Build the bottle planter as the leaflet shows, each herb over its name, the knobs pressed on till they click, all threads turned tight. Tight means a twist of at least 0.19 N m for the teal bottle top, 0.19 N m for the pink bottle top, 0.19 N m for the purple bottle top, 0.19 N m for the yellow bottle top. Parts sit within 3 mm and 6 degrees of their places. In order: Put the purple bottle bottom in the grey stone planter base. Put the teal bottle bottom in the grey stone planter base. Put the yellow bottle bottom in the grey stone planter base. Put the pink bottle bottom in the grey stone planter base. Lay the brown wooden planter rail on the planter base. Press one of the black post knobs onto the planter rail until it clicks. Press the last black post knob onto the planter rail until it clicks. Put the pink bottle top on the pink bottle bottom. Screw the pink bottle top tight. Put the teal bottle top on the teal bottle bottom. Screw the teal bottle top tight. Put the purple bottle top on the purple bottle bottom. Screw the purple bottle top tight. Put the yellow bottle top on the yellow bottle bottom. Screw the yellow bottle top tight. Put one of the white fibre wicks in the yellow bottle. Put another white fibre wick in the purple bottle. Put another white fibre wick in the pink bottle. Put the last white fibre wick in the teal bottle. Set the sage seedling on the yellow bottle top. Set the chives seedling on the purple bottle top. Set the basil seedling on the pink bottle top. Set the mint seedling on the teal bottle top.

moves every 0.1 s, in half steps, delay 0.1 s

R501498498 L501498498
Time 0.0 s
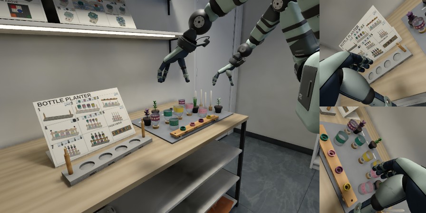C516 R589539483501600500412501548081t513490603i518589604m503590605r489590602e620453420 L514519402500600500588500452081t513510603i518411604m503411605r489410602e560458327

hold
Li501500500r500509501
Lm501500500r500536496
R503500499 Li502500500m502500500r502553473
Lr502543457
Lr502520463
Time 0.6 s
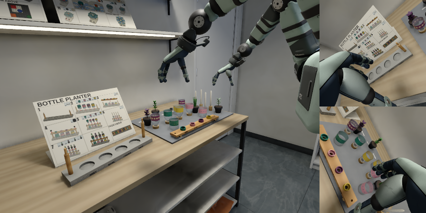C516 R589539484501600500412501548081t513490603i518589604m503590605r489590602e620453420 L513519402500600500588500452081t513510603i519411604m504411605r489447596e560458327

hold
Lr500501494
Li500501501r500499495
R502496494500496500500 L489506485500496500500t500497501i500505501m500504500
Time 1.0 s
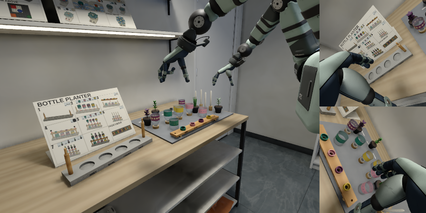C516 R589539484501600500412501548081t513490603i518589604m503590605r489590602e620453420 L513519402500600500588500452081t513511603i520411604m505411605r491467559e560458327

R501490488500488500500 L467516467500492500500t500495501m500505500
R501486481500482500500 L446528451500488500500m500505500
R500482478502478501500 L432536439500486500500t500494502i500500499m500504501
R500480476500476500500 L429538434502484501500t500483503i500505500m500509500r500500498
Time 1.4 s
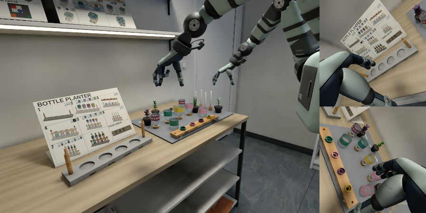C516 R589537481501600500408501539081t513490603i518589604m503590605r489590602e623451420 L505523394501600500591500459076t513506604i519419607m505416605r491466555e556461323

R500480476500474500500 L429540434502484501500t499500500i500496499m500500499r501500500
R500478476500472500500 L430540435500484500500t500496500i500495499m500501500
R499478473500470500500 L430540435500484500500t500508498i501492498m500496500r500500501
R500476471499468502500 L430540435499484502500i501497498
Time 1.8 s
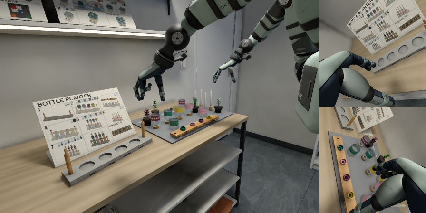C516 R588534476501600500403501523081t513490603i518589604m503590605r489590602e626450420 L491531382501600501595500468068t512500606i519420607m505419605r492466555e551465319

R500478471499468502500 L430540435499484502500m500498500
R500478471500470500500 L430540435500484500500i500497499e470538491
R499478473500470500500 L429538437500484500500e468540493
R499476473500470500500 L429540437500484500500
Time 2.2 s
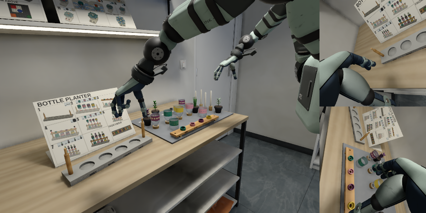C516 R588529470500600500400500499081t513490603i518589604m503590605r489590602e630448420 L475540369501600500598499480074t512505605i520420607m505417605r492466555e545472316

R501478474500472500500 L431540438499484502500
R501480477500472500500 L432540437501484503500
R500482478499474502500 L432538437501484503500
R501484481499478502500 L434536440500484500500
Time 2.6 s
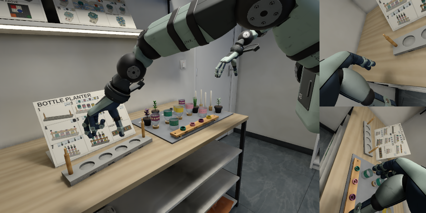C516 R587524465500600500403501477081t513490603i518589604m503590605r489590602e633447421 L458550355501600501600499492074t512505604i520419607m505417605r492466555e539481316

R501486484500482500500 L440532447500486500500
R502490489500488500500 L458522462499490502500
R503496495 L484510482
hold
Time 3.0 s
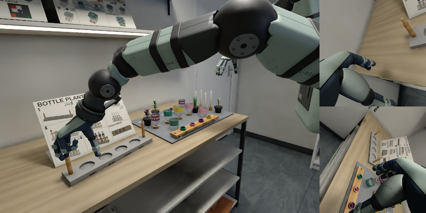C516 R587521461500600500407500464081t513490603i518589604m503590605r489590602e635447421 L445557343501600500600499502074t512505604i520419607m505417605r492466555e534490320

hold
hold
hold
hold
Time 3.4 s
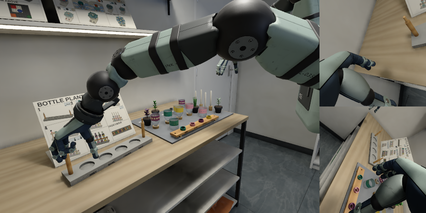C516 R587521461500600500407500464081t513490603i518589604m503590605r489590602e635447421 L445557343501600500600499503074t512505604i520419607m505417605r492466555e534491320

L503496502
L506496502
hold
hold
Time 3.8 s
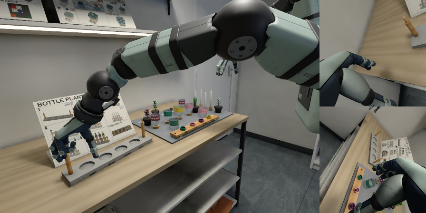C516 R587521461500600500407500464081t513490603i518589604m503590605r489590602e635447421 L445557343501600500600499503074t512505604i520419607m505417605r492466555e534490320

hold
B500500499
B502497491
B505492478
B508487464
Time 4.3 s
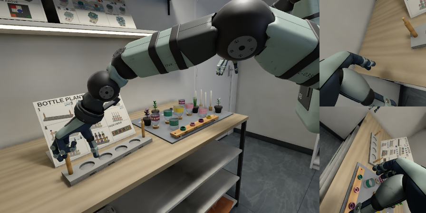C516 R588521461500600500406500465081t513490603i518589604m503590605r489590602e636447422 L445557345501600501600499502074t512505604i520419607m505417605r492466555e534490322

B510482451
B512478441
B514475434
B515473428
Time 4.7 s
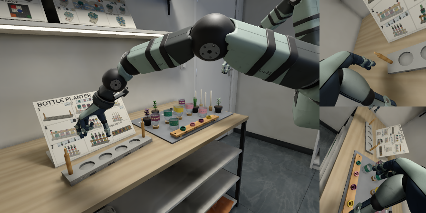C516 R605522480500600500402500481081t513490603i518589604m503590605r489590602e648447435 L445557389501600500599499485074t512505604i520419607m505417605r492466555e528490355

B515473427
B514474428
B513475432
B512478440
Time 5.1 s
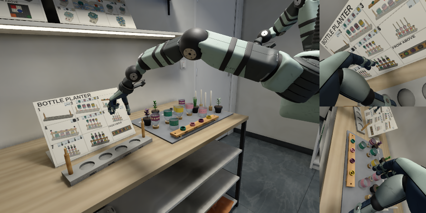C516 R628522497500600500400500500081t513490603i518589604m503590605r489590602e659447442 L454557438501600500594499466074t512505604i520419607m505417605r492466555e529490384

B511482450
B508487463
B505492476
B502496489
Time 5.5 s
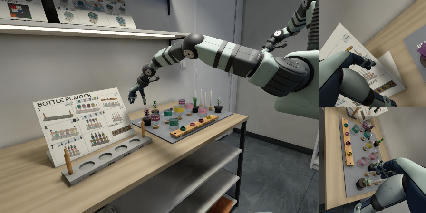C516 R650522507500600500401500516081t513490603i518589604m503590605r489590602e672447448 L469557476500600500588500452074t512505604i520419607m505417605r492466555e533490411

B503498491
B507497481
B513494466
B518490452
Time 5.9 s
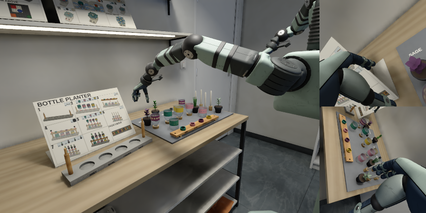C516 R656521508500600501402500521081t513490603i518589604m503590605r489590602e676447451 L473557488501600501585500447074t512505604i520419607m505417605r492466555e535491424

B522488442
B525486433
B526485429
B527485427
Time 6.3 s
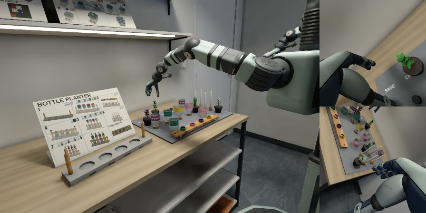C516 R674522518500600500407500536081t513490603i518589604m503590605r489590602e684447456 L490557525501600500576499435074t512505604i520419607m505417605r492466555e541490448

B526485428
B525486432
B522488439
B519490449
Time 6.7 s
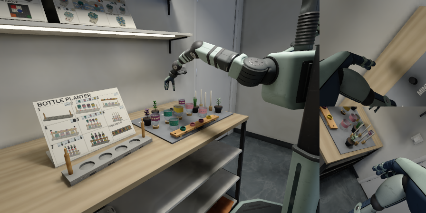C516 R701522522500600500417500555081t513490603i518589604m503590605r489590602e696447460 L523557569501600500560499420074t512505604i520419607m505417605r492466555e555490483

B514492461
B510495474
B504498488
hold
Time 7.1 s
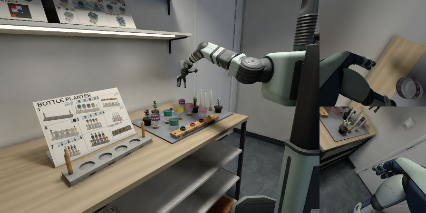C516 R717522522500600500424500566081t513490603i518589604m503590605r489590602e704447461 L547557592500600500549500413074t512505604i520419607m505417605r492466555e567490503

hold
hold
hold
hold
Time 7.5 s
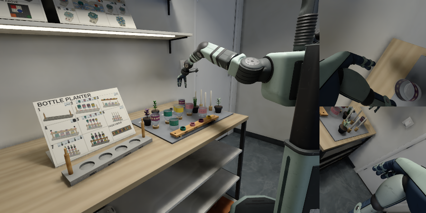C516 R716521522500600500424500566081t513490603i518589604m503590605r489590602e704447461 L546557591501600500549500413074t512505604i520419607m505417605r492466555e567490502

hold
hold
hold
hold
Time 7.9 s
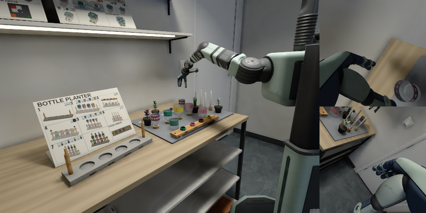C516 R716522522500600500424500566081t513490603i518589604m503590605r489590602e704447461 L546557592500600500549499413074t512505604i520419607m505417605r492466555e567490503

L498520496
L496544495
L492564494500498500500
L490570493
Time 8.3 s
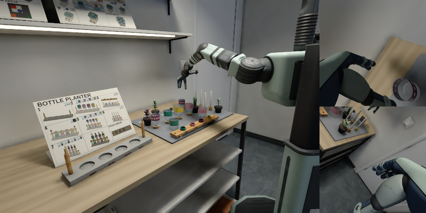C516 R716521522500600500424500566081t513490603i518589604m503590605r489590602e704447461 L545562591501600500549499413074t512505604i520419607m505417605r492466555e566492503

L492566494
L495554494
L498528496
hold
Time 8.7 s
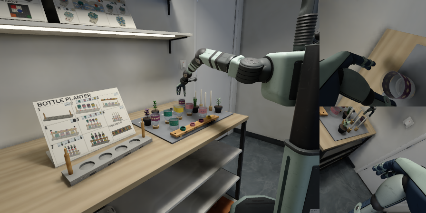C516 R716521522500600500424500566081t513490603i518589604m503590605r489590602e704447461 L543576591501600500550499413074t512505604i520419607m505417605r492466555e565500505

hold
hold
hold
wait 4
L504510498t500496500i500497499m500503500
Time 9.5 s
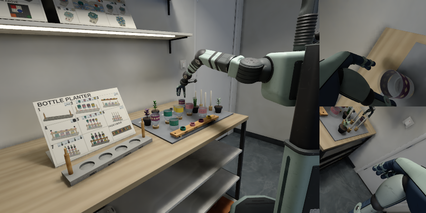C516 R716521522500600500424500566081t513490603i518589604m503590605r489590602e704447461 L543577591501600500550499413074t512505604i520419607m505417605r492466555e565500505

L507522497t500495500i500499499m500505500
L506530499t500495500i500499499
L504530498t500495500i500498499m500505500
L502528497t500495500i501497498m500505500
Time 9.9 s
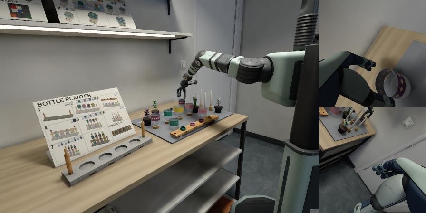C516 R716521522500600500424500566081t513490603i518589604m503590605r489590602e704447461 L544581591501600500550499413067t513500605i519421607m505421605r492466555e565503506

L502524497t500495500i501496498m500505500
L501516498t500495500i501492498m500505500
L501508498t500496500i500492498m500505500
Lt500496500m500505500
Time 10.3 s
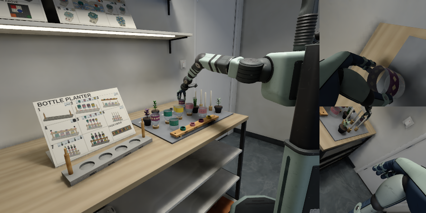C516 R716521522500600500424500566081t513490603i518589604m503590605r489590602e704447461 L544587591501600500550499413059t513494605i520417606m505427605r492466555e565506507

L502500497t500501500m500501500
Lt500495500i500502501m500502500
L502500497500498500500t500489499i500505501m500505499r500500498
Lt501485499i500507502m500507499
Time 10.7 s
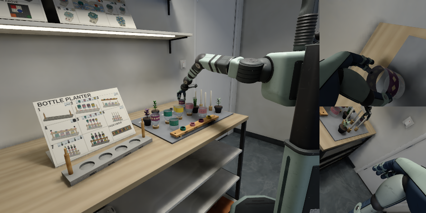C516 R716521522500600500424500566081t513490603i518589604m503590605r489590602e704447461 L544587591501600500550500413059t513493605i520414605m505429605r492466555e565506507

Lr500500497
Lt500487499i500505501m500510499
Lm500511498r500500498
Lr500500498
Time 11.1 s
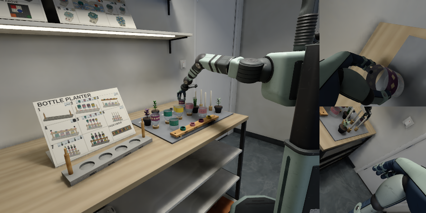C516 R716521522500600500424500566081t513490603i518589604m503590605r489590602e704447461 L544587591501600500551500414051t513489605i520423607m505428605r492466552e566507507

Lr500500498
L499498497500502500500
Lr500499498
L501498498500498500500
hold
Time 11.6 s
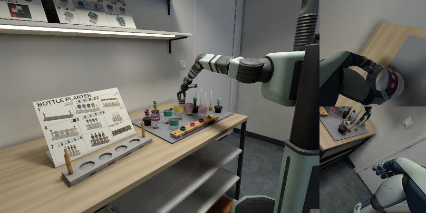C516 R716521522500600500424500566081t513490603i518589604m503590605r489590602e704447461 L544587591501600500550499413050t514489605i520423607m505428605r492466550e565507507

Lt499488498r500499498
hold
hold
hold
Le512494503
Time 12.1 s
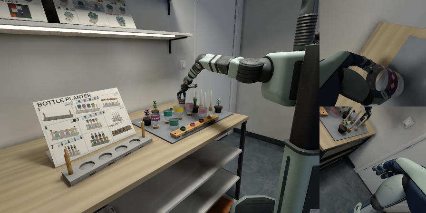C516 R716521522500600500424500566081t513490603i518589604m503590605r489590602e704447461 L544587591501600500551499414050t513489604i520423607m505428605r492464547e566507507

Le523486509
Le528486512
Le527490511
Le530492513
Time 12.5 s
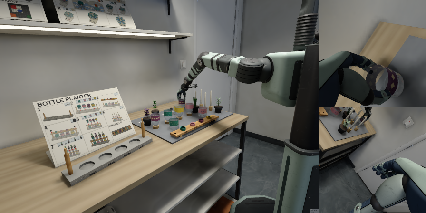C516 R716521522500600500424500566081t513490603i518589604m503590605r489590602e704447461 L544588591501600500551499414050t513489604i520423607m505428605r492464547e569504508

Le533494513
Le534498514
Le528502512
Le528504512
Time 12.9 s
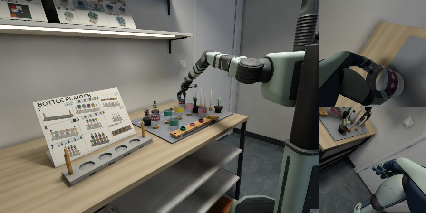C516 R716521522500600500424500566081t513490603i518589604m503590605r489590602e704447461 L544587591501600500551499414050t513489604i520423607m505428605r492464547e576502511

Le530508513
Le529510510
L504498498502502501500e533514513
Le530518513
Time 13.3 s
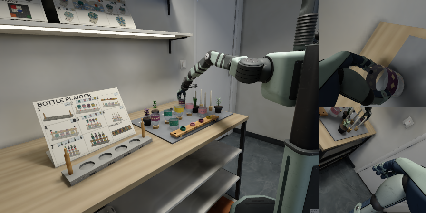C516 R716522522500600500425500566081t513490603i518589604m503590605r489590602e704447461 L544588591501600500551500414050t513489604i520423607m505428605r492464547e582502513

L501496498500500500500t498489499r500499500e527520511
L501474496e521500505
L501442491500498500500
L499416477500496500500
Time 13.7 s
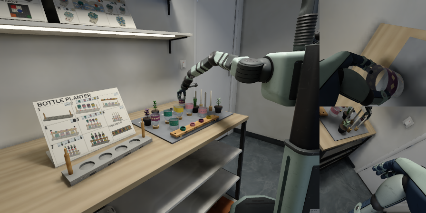C516 R716522522500600500424500566081t513490603i518589604m503590605r489590602e704447461 L544584591501600500551500414050t512489604i520423607m505428605r492464547e588504515

L498408457500496500500
L494416435500496500500
L488432419500494500500
L480444409498494499500
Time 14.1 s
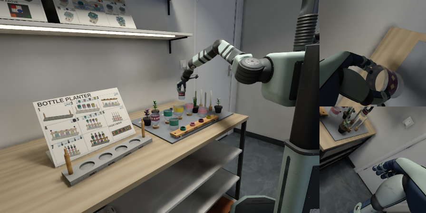C516 R717521522500600500424500566081t513490603i518589604m503590605r489590602e704447461 L543566580500600500554500416051t512489604i520423607m505428605r492463547e593487510

L476454404498494499500
L472460403500494500500e508450467
L466466404500496500500e500458468
L460470402498496499500e489462466
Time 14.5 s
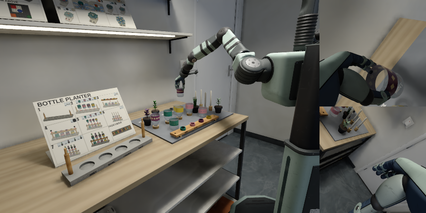C516 R716521522500600500424500566081t513490603i518589604m503590605r489590602e704447461 L537557560500600501558500418051t512489604i520423607m505428605r492463547e596473502

L456474405498494499500t500488498m500511498
L451474406500494500500
L448476406500494500500
L444478408498494499500
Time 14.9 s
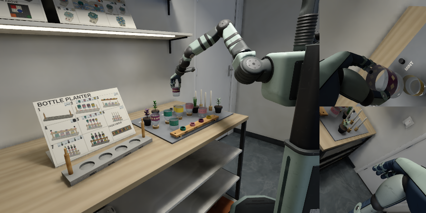C516 R716521522500600500424500566081t513490603i518589604m503590605r489590602e704447461 L527551540501600501561500421050t512489604i520423607m505428605r492463547e592465494

L439480412498494499500
L435482414500496500500
L430484418500494500500
L430488425500494500500
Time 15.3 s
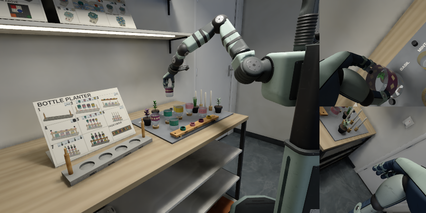C516 R716521522500600500424500566081t513490603i518589604m503590605r489590602e704447461 L513547521501600501564500423050t512489604i520423607m505428605r492463547e582460485

L431492434499496502500
L451496455499496502500
L479496478
L499496494500500500500
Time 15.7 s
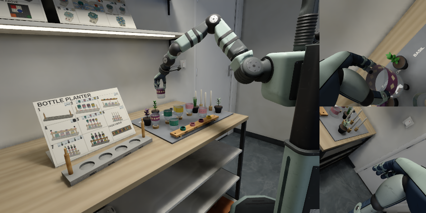C516 R716521522500600500424500566081t513490603i518589604m503590605r489590602e704447461 L500546510501600500566500425050t512489604i520423607m505428605r492463547e571461478

L504496501
L503498499
B497503503
B490511512
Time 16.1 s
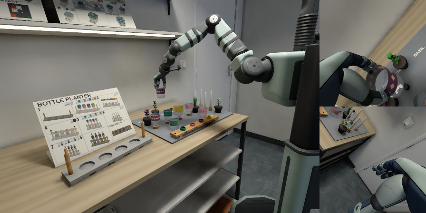C516 R716522522500600500424500566081t513490603i518589604m503590605r489590602e704447461 L500546510501600500566499425050t512489604i520423607m505428605r492463547e571461478

B480521524
B470529535
B463536544
B458541549
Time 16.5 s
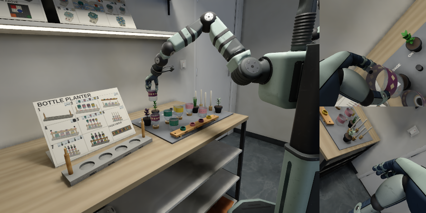C516 R695522516500600500418500558081t513490603i518589604m503590605r489590602e688447453 L481546482501600500574499432050t512489604i520423607m505428605r492463547e554461456

B457542550
B458541550
B463536544
Lt501488499 B469530537
